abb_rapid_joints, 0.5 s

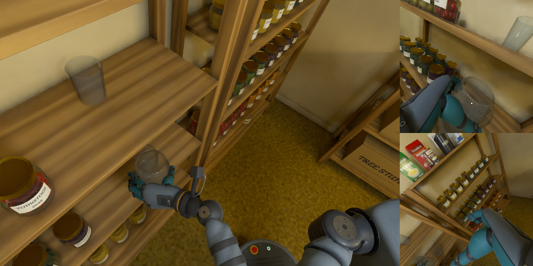R joints 129 49 -49 99 110 -91 115, 315 -70 1401, 7 91 -41, 96 -18 -23, 96, tips 15 -12 123, 21 106 124, 4 106 125, -13 107 122, -28 104 102. L joints 85 134 -88 119 38 -41 133, 283 610 1060, 83 14 -54, 16 -99 0, 96, tips 14 11 123, 21 -107 124, 3 -99 125, -13 -98 122, -28 -96 107. Torso joints 706. Camera -26 600 1708, 56 -18 -81, -11 -98 14
T_ROB_R: MoveAbsJ [129.1,49.0,-49.1,99.3,110.3,-91.0,114.5], vmax, fine, tool0;
T_ROB_R: g_MoveTo 96.0;
T_ROB_R: Set_thumb [14.9,-12.0,123.1];
T_ROB_R: Set_index [21.1,105.6,124.2];
T_ROB_R: Set_middle [3.9,106.3,125.3];
T_ROB_R: Set_ring [-12.6,106.7,121.6];
T_ROB_R: Set_little [-28.2,104.3,102.2];
T_ROB_L: MoveAbsJ [84.8,134.2,-88.0,119.3,38.1,-41.1,132.8], vmax, fine, tool0;
T_ROB_L: g_MoveTo 96.0;
T_ROB_L: Set_thumb [14.5,11.0,123.2];
T_ROB_L: Set_index [20.7,-107.0,123.7];
T_ROB_L: Set_middle [3.3,-98.8,125.2];
T_ROB_L: Set_ring [-13.1,-98.2,121.6];
T_ROB_L: Set_little [-27.8,-95.8,106.7];
Set_torso [705.9];

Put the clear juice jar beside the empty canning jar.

T_ROB_R: MoveAbsJ [129.1,49.2,-49.0,99.4,110.3,-91.0,114.4], vmax, fine, tool0;
T_ROB_L: MoveAbsJ [89.2,121.5,-102.4,92.4,35.0,-21.4,131.0], vmax, fine, tool0;
T_ROB_L: g_MoveTo 83.4;
T_ROB_L: Set_thumb [16.9,-28.2,127.2];
T_ROB_L: Set_index [20.1,-85.5,128.9];
T_ROB_L: Set_middle [4.2,-86.1,125.0];
T_ROB_L: Set_ring [-12.5,-93.4,122.1];
T_ROB_L: Set_little [-27.8,-95.6,106.6];
